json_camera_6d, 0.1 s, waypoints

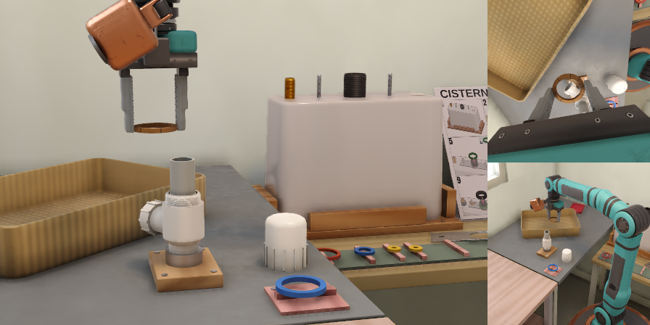R -120 -55 1015, 1 98 19, 97 -5 23, 58. Camera 326, 0 -98 -19
{"arm": {"position": [-0.120, -0.055, 1.015], "rotation": [-0.238, -0.182, 0.954, 0.971, -0.050, 0.232], "gripper": 0.058}}

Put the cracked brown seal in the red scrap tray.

{"arm": {"position": [-0.168, -0.053, 1.125], "rotation": [-0.037, -0.197, 0.980, 0.999, -0.010, 0.036], "gripper": 0.047}}
